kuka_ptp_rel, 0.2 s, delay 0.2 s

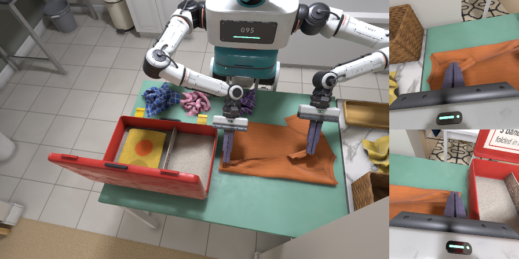R joints 96 13 -117 110 -147 79 -66, 551 -20 43, 79 1 -61, 1 -100 -1, 2. L joints 64 76 -78 138 33 -68 73, 477 285 66, 71 0 -70, 1 -100 0, 3. Torso joints 284. Base. Camera 932 14 932, -48 -18 -86, -19 98 -9

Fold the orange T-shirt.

R: PTP_REL {A1 0.01, A2 0.02, A3 0.00, A4 0.05, A5 -0.01, A6 0.02, A7 0.02}
R: GRIP(0.0)
L: PTP_REL {A1 0.03, A2 -0.09, A3 0.02, A4 0.03, A5 0.00, A6 -0.13, A7 0.03}
L: GRIP(0.0)
